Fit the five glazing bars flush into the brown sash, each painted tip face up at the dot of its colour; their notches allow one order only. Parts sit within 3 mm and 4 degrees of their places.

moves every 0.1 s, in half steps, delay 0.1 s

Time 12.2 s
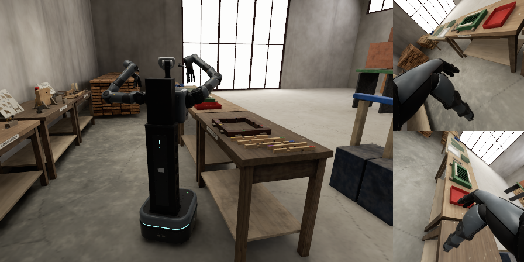C517 R484550814500600500522500598096t517487622i529606624m506607625r482607621e541537736 L361559797500600500480500402096t517513622i529394623m506393625r482393621e323572717

hold
hold
hold
hold
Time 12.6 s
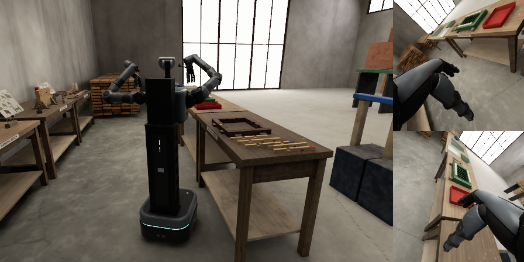C517 R485550814500600500522500598096t517487622i529606623m506607625r482607621e541537736 L361559797500600500480500402096t517513622i529394623m506393625r482393621e323572717

hold
hold
B501500494
B502500485
B504500472
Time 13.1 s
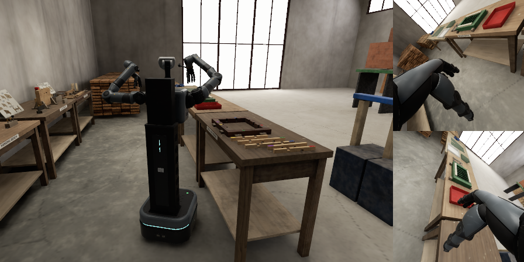C517 R486550814500600500523500597096t517487622i529606624m506607625r482607621e542537735 L362559798500600500479500402096t517513622i529394623m506393625r482393621e324572719

R506500500 L504500502 B505500461
L506500503 B506500452
B507500445
R501500499 L503498500 B509499438
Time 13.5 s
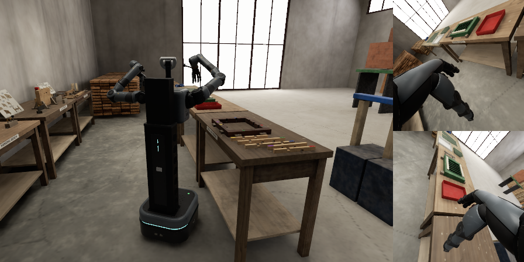C517 R504550810500600500535500594096t517487622i529606623m506607625r482607621e551537723 L380559810500600500466500406096t517513622i529394623m506393625r482393621e333572739

B509499432
B510499427
B510499425
R503500497 B510499423
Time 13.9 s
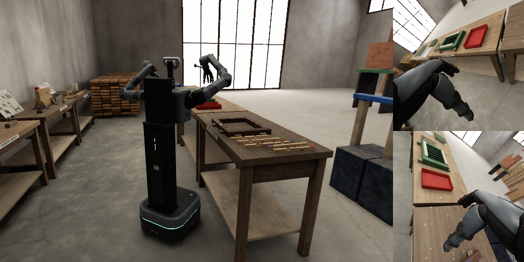C517 R534550798500600500554500584096t517487622i529606623m506607625r482607621e562537702 L413559825500600500447500415096t517513622i529394623m506393625r482393621e352572766

B510499423
B510499425
B510499428
B509499433
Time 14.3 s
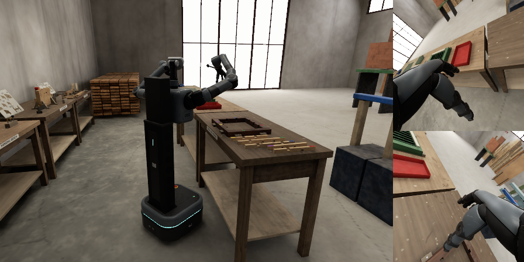C517 R563550777500600500572500569096t517487622i529606623m506607625r482607621e567537678 L451559833500600500429500430096t517513622i529394623m506393625r482393621e378572789

B508499439
R497498500 B507499447
B506499456
L497500500 B505500465
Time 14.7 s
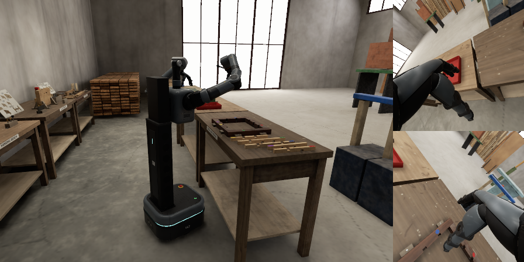C517 R581550758500600500584500555096t517487622i529606623m506607625r482607621e568537661 L482559832500600500417500444096t517513622i529394623m506393625r482393621e400572802

R497500503 B503500475
L496500501 B501500486
R496498501 L494500500
hold
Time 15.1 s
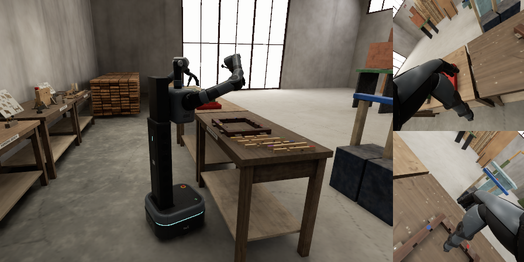C517 R587550750500600500587500549096t517487622i529606623m506607625r482607621e567537656 L492559831500600500414500449096t517513622i529394623m506393625r482393621e406572805

hold
hold
hold
hold
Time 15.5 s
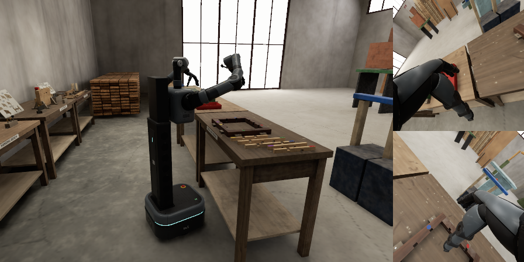C517 R586550751500600500587500550096t517487622i529606623m506607625r482607621e567537656 L491559831500600500414500449096t517513622i529394623m506393625r482393621e406572805

hold
R500504492500504500500t500501501i500499501m500498500r500498500
R502512479500510500500t500507502i499493501m500493500r501493500
R506522459500518500500t500511501i499489501m500488500r501488500
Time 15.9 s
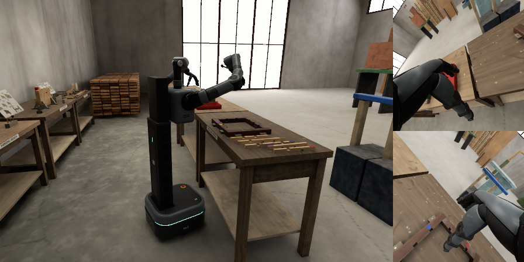C517 R586550749500600500588500548096t517488622i529605624m506606625r482605621e567538654 L491559831500600500414500449096t517513622i529394623m506393625r482393621e406572805

R508532441500526500500t500514501i499486500m500488500r501489500
R508542421500536500500t500512500i499488500m500488500r501489500
R510550406500542500500t500512500i499488500m500488500r501488500
R510556397499546501500t500513500i499487500m500488500r501488500
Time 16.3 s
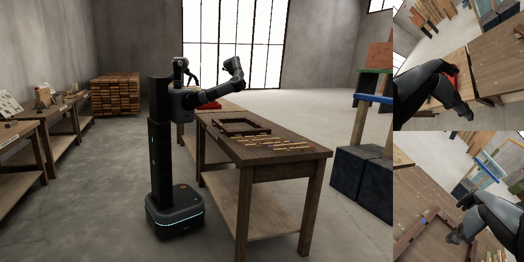C517 R588559735501600500596499526069t517504624i527588625m506590625r484590621e568540641 L491559831500600500414500449096t517513622i529394623m506393625r482393621e406572805

R511558394499548501500t500511500i500495500m500489500r501489500
R513558394499548501500t500504500i500495500m500495500r500495500
R513558394499548501500t500502500m500496500r500496500e477500426
R512558396499548501500m500499500e473498430
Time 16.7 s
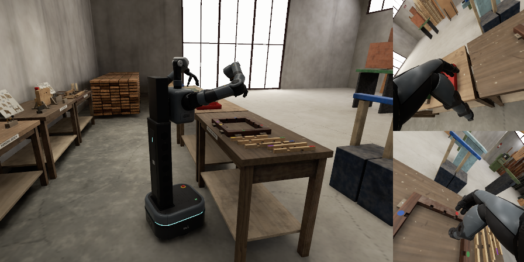C517 R590572712500600501600500491047t517515624i526579625m506579625r485579621e565542624 L491559831500600500414500449096t517513622i529394623m506393625r482393621e406572805

R511556394499548501500t500508499i500495499m500497499e472506435
R511558394499548501500t499500500i500499500m500499500
R512558396499548501500t499500500i500501500
R512558396497548500500t500498500
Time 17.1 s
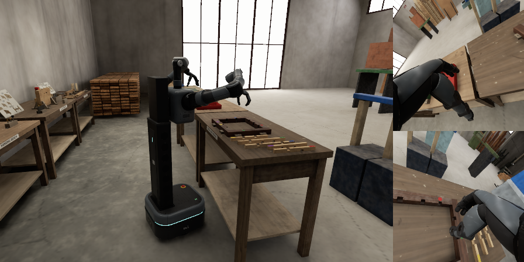C517 R593584688500600501589500455042t517518623i526575624m506577624r485577621e558545609 L491559831500600500414500449096t517513622i529394623m506393625r482393621e406572805

R510556397499548499500
R510558397500548500500
R512560396499548501500
R512564396499548501500
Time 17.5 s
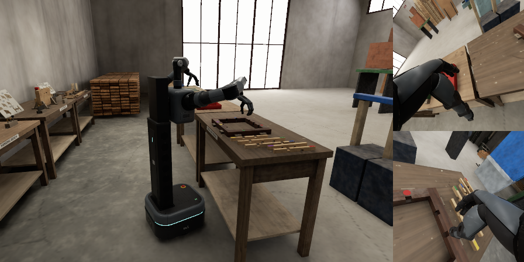C517 R595598665500600501567500426043t517517623i526577624m506577625r485577621e549546598 L491559831500600500414500449096t517513622i529394623m506393625r482393621e406572805

R512570401499546501500
R510570414500540500500
R508566427500534500500
R505552446499524501500
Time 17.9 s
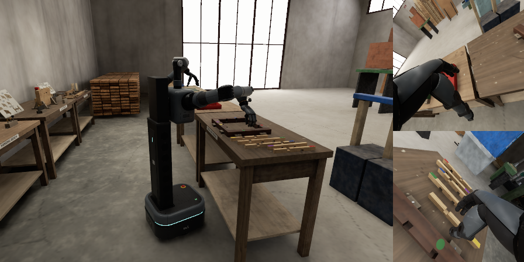C517 R597613644500600501539501408043t517517623i526577624m506577625r485577621e543547592 L491559830500600500414500449096t517513622i529394623m506393625r482393621e406572805

R504536466499514499500
R503518483499508499500
hold
hold
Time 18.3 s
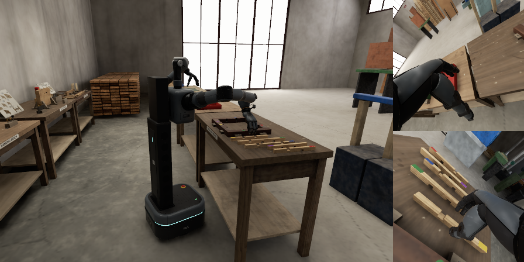C517 R598620637500600500529500404043t517517623i526577624m506577625r485577621e542547592 L491559830500600500414500449096t517513622i529394623m506393625r482393621e406572805

hold
hold
R500510500t500503500i500498500m500497500r500497500
R500522497t500508500i499492500m500491500r501491500
R502534496t500512500i499488500m500488500r501488500
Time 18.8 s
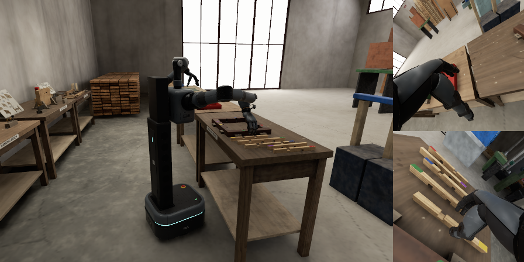C517 R598621637500600500529500404041t517518623i526576624m506575625r485575621e543548592 L491559831500600500414500449096t517513622i529394623m506393625r482393621e406572805

R501540499t500511500i499489500m500488500r501487500
R500536500t500510500i499489500m500489500r501492500
R500524500t500508500i500495500m500494500r501494500
R500512500t500498500i500499500m500499500r500495500
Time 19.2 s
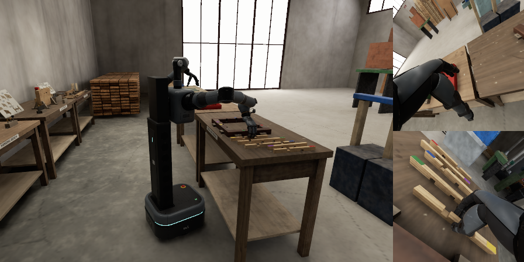C517 R598629637500600500529500404015t517530624i525563625m506561625r486561621e545550593 L491559830500600500414500449096t517513622i529394623m506393625r482393621e406572805

Rt501509497i500496498m500498498
Rt502519493i499490496m500495497r500496499
Rt503523491i499489496m500494497r500496498
Rt503523491i499488495m500494497r500495498
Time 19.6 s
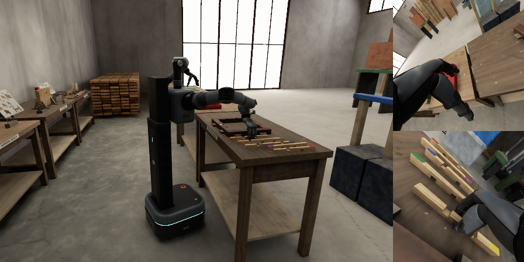C517 R598630637500600500529500404013t517531623i525562624m506560624r486558622e545550593 L491559831500600500414500449096t517513622i529394623m506393625r482393621e406572805

Rt503524491i499487495m500493497
Rt502524491i499486495
hold
R500492500
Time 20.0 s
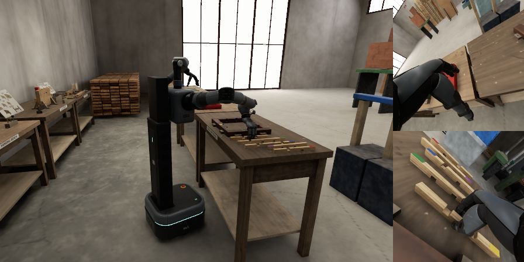C517 R598630637500600500529500404013t517532623i525562624m506560624r486558621e545550593 L491559831500600500414500449096t517513622i529394623m506393625r482393621e406572805

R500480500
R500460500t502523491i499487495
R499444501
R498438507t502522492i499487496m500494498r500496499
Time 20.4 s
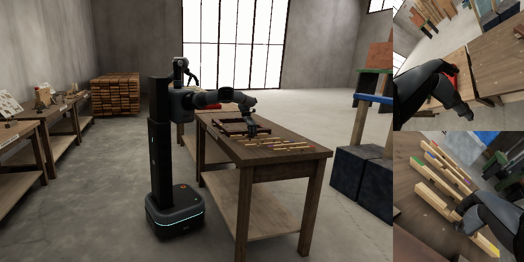C517 R598624637500600500529500404013t517532623i525562624m506560624r486558621e543548592 L491559830500600500414500449096t517513622i529394623m506393625r482393621e406572805

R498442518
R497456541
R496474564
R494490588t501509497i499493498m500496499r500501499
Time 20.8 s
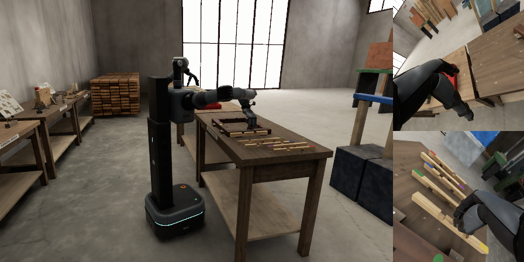C517 R597612643500600500529500404000t517545619i524555622m506555622r487554620e547549595 L491559830500600500414500449096t517513622i529394623m506393625r482393621e406572805

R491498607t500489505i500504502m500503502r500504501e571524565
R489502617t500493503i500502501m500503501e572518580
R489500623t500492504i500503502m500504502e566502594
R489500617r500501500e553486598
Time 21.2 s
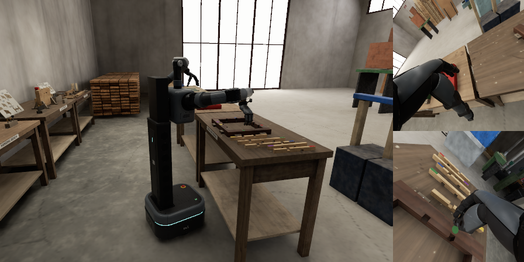C517 R596612667500600500529500404002t517539622i524557624m506557624r486558621e562552613 L491559830500600500414500449096t517513622i529394623m506393625r482393621e406572805

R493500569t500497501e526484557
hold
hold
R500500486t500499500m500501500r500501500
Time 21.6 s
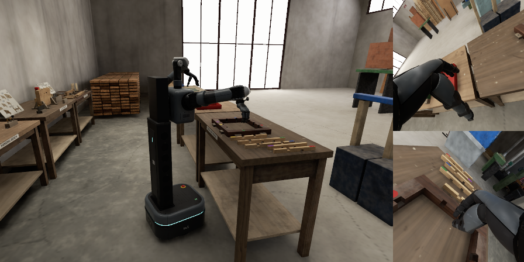C517 R595612680500600499529499404007t517535624i525558625m506558625r486558621e566550621 L491559831500600500414500449096t517513622i529394623m506393625r482393621e406572805

R502500476t500494500i501506499m500506500r499507500e489488483
R504500458500498500500t500488500i501512500m500512500r499512500e477480464
R505502435t500484500i501515500m500512500r499516500e466482447
R506508407500498500500t500487500i501513500m500513500r499512500
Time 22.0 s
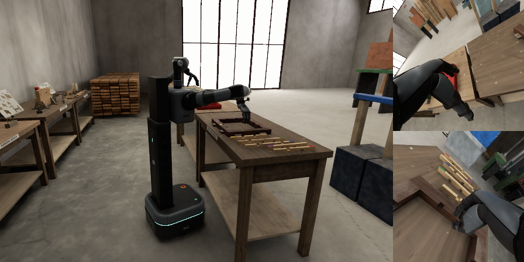C517 R595612673500600500530500405023t517527624i525567625m506567625r486567621e561547613 L491559831500600500414500449096t517513622i529394623m506393625r482393621e406572805

R509512390500498500500m500508500
R509520393500498500500
R506528407500498500500r500501500
R507526431500498500500
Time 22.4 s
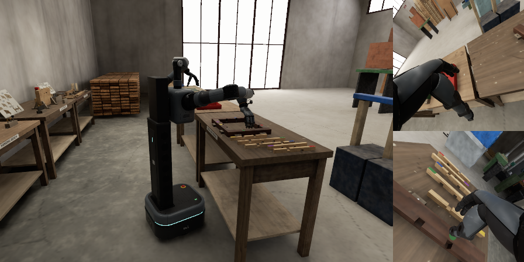C517 R597616650500600500532500405043t517517624i526577625m506577625r485577621e548546597 L491559830500600500414500449096t517513622i529394623m506393625r482393621e406572805

R504520452 L499500501
R502512473 L499500501
R500504489
R501500499
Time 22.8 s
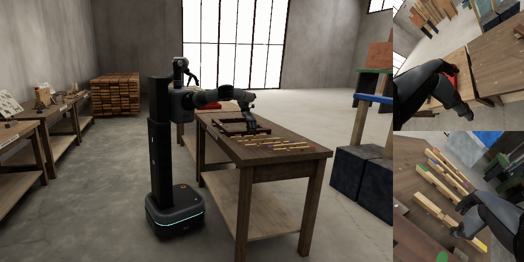C517 R597620641500600500532500405044t517517624i526577625m506577625r485577621e543546593 L491559830500600500414500449096t517513622i529394623m506393625r482393621e406573805

hold
R500500500
L501500499
R500502497t500503500i500497500m500497500r500497500
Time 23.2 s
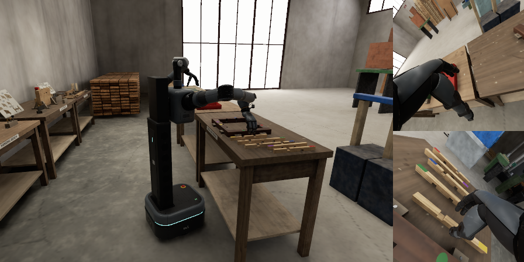C517 R597620641500600500532500405044t517517624i526577625m506577625r485577621e544546593 L491559831500600500414500449096t517513622i529394623m506393625r482393621e406573805

R500510497t500509500i499492500m500491500r501492500
R501520499t500512500i499488500m500488500r501488500
R501532499t500511500i499488500m500487500r501488500
R501542499t500511500i499489500m500492500r501489500
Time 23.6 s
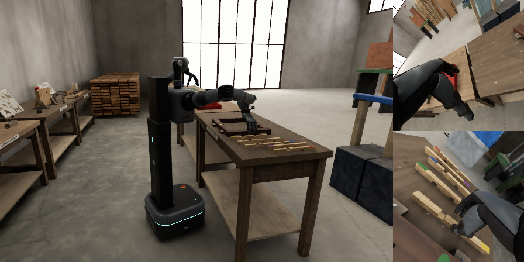C517 R598624640500600500532500405021t517528624i525565625m506565625r486565621e545547594 L491559831500600500414500449096t517513622i529394623m506393625r482393621e406572805

R500538500t500503500i499494500m500494500r500495500
R499526501t500499500i500498500m500499500r500496500
R500514500t501508497i500495498m500498499r500495500
Rt501510497
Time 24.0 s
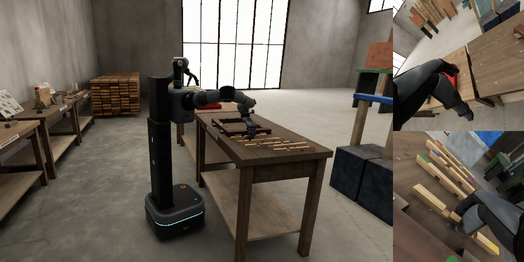C517 R598630640500600500532500405015t517529624i525561625m506561625r486558621e546548595 L491559830500600500414500449096t517513622i529394623m506393625r482393621e406572805

Rt501512497i499494498m500497499r500498499
Rt501513497i499493498m500497499r500497499
Rt501514497m500496499
Rt501514496i499492498
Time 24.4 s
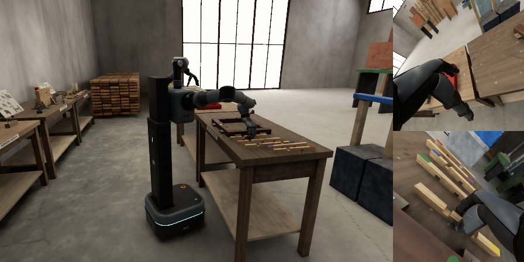C517 R598630640500600500532500405014t517531624i525561625m506560625r486558622e546548595 L491559831500600500414500449096t517513622i529394623m506393625r482393621e406572805

Rt501515495i499491497
R500500500t501516495i499490497m500496498r500496498
R500492500t501517495
R500480500i499489496m500495498
R500460500r500497499
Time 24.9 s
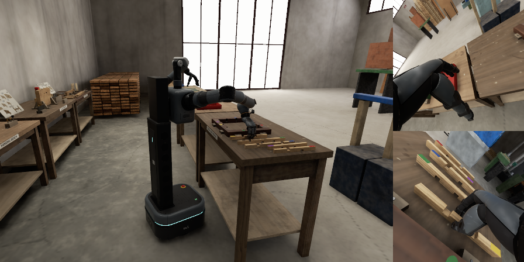C517 R598628640500600500532500405013t517531624i525561625m506559625r487557621e546548595 L491559830500600500414500449096t517513622i529394623m506393625r482393621e406572805

R499444501i499490497m500496499r500498499
R498438507i499491497
R498442518
R497456538t501516495
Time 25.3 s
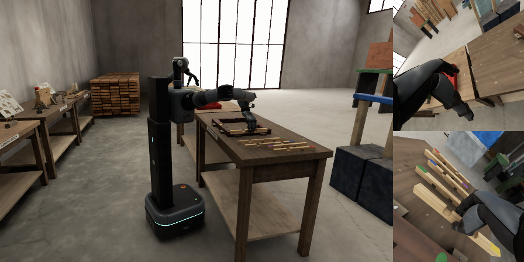C517 R597615642500600500532500405013t517531624i525561625m506560625r486558621e544546594 L491559830500600500414500449096t517513622i529394623m506393625r482393621e406572805

R495474559t501515495
R494488585t501515496i499491497
R492496603500502500500m500497498
R491500613
